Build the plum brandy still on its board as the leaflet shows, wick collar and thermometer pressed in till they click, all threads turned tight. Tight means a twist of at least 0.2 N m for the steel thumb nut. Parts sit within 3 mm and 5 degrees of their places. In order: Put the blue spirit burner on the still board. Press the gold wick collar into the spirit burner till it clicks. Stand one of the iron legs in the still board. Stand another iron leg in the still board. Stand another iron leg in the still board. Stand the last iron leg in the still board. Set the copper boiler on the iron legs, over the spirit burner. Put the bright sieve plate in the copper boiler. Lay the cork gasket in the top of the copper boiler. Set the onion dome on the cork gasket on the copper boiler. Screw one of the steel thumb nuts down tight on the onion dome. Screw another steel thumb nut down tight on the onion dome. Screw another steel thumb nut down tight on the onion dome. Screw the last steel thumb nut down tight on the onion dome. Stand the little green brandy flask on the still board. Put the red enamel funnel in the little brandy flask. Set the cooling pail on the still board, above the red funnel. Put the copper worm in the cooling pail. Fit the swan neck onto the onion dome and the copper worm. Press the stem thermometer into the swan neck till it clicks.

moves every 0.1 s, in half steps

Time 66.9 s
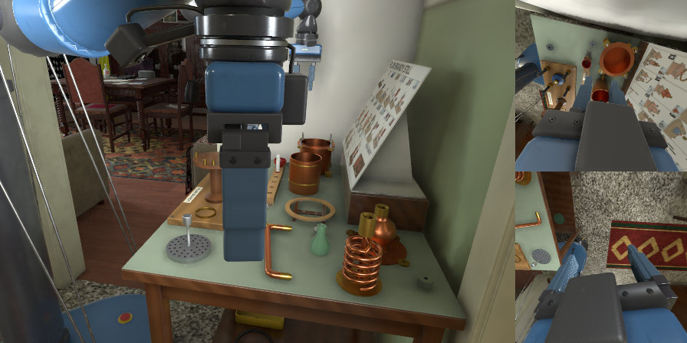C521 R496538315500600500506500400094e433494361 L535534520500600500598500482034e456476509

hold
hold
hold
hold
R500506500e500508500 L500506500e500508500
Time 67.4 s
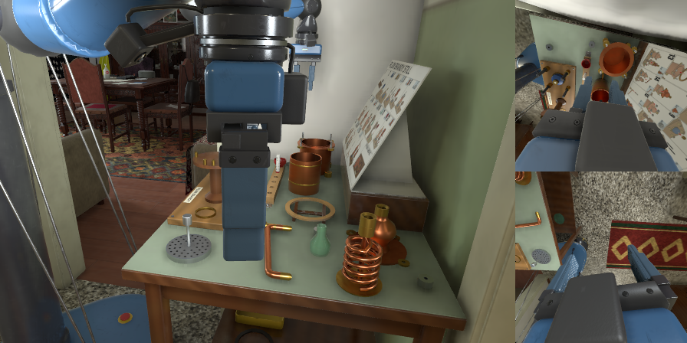C521 R496538315500600500506500400094e433494361 L535535520500600500598500482034e456476509

R500518500e500520500 L498520500e500520500
R500532500e500534500 L498532500e500534500
R500544500e500542500 L500542500e500540500
R500552500e498544502 L502552500e500542500
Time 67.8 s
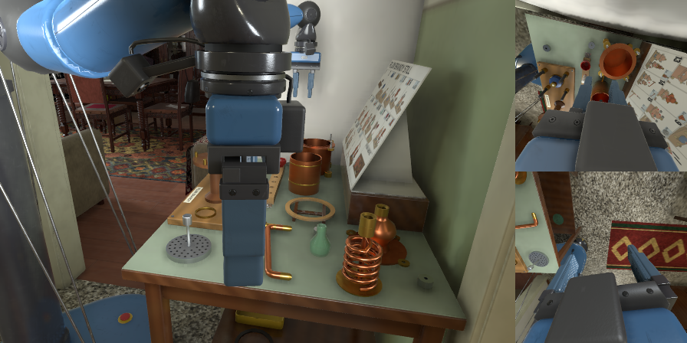C521 R496545315500600500506500400094e433501361 L535541520500600500598500482034e456483509

R500550500e498542502 L500550500e500542500
R498544500e500542500 L498544500e500542500
R498538500e500542500 L500538500e500540500
R498538500e500542500 L500538500e500540500
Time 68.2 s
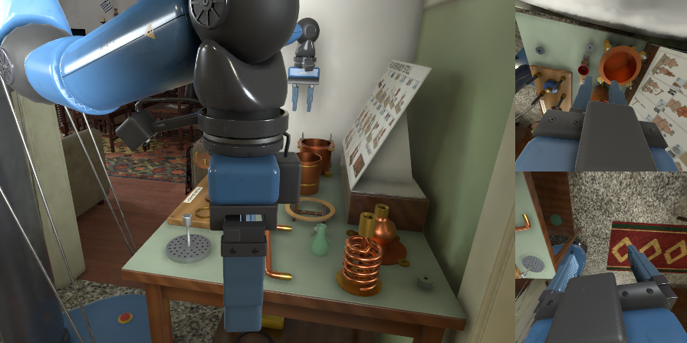C521 R496555315500600500506500400094e433510361 L535552520500600500598500482034e456492509

R500538500e500540500 L500538500e500542500
R500540500e500542500 L500542500e500542500
R500542500e500542500 L500542500e500542500
R500540500e500542500 L500538500e500542500
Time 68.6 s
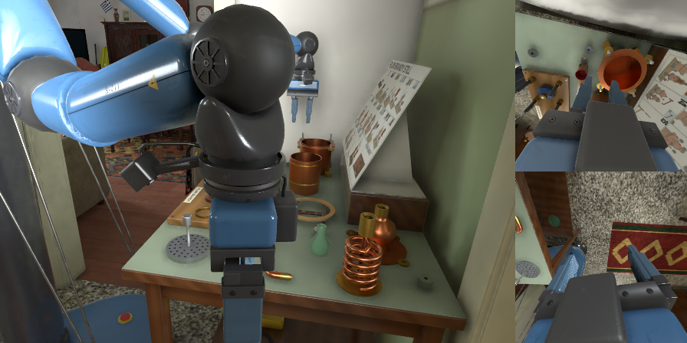C521 R496565315500600500506500400094e433520361 L535561520500600500598500482034e456501509

R500540500e500542500 L498540500e500542500
R500538500e500540500 L498538500e500542500
R500528500e502540500 L500530500e500540500
R500514500e502528498 L500516500e500528500
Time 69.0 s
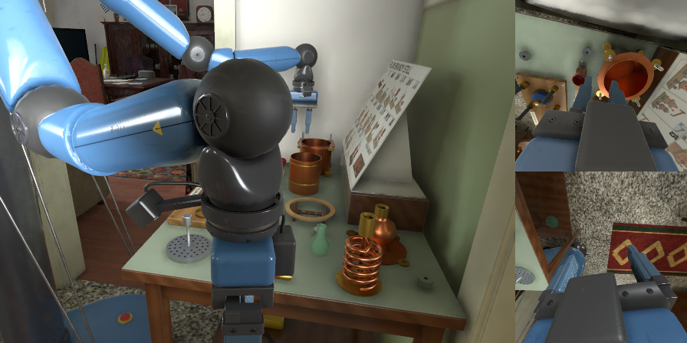C521 R496573315500600500506500400094e433528361 L535569520500600500598500482034e456510509

hold
hold
hold
hold
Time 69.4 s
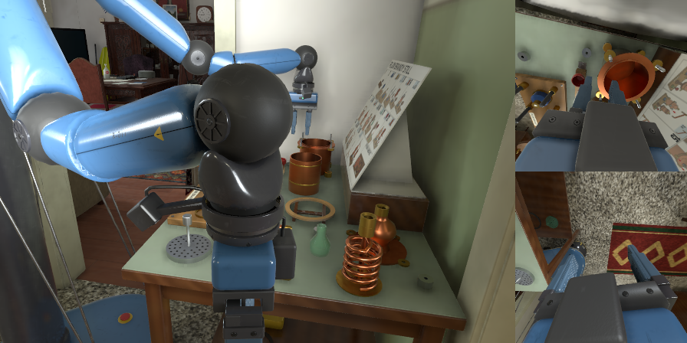C521 R496573315500600500506500400094e433530361 L535570520500600500598500482034e456512509

hold
L502516500500502500500
L502534498
L500542498
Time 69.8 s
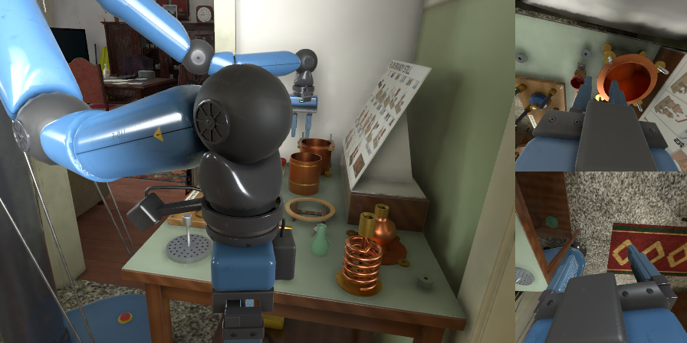C521 R496573315500600500506500400094e433530361 L536573520500600500598500481034e456511509

L500542500502500500500
L498536500
L498528500
L500516500
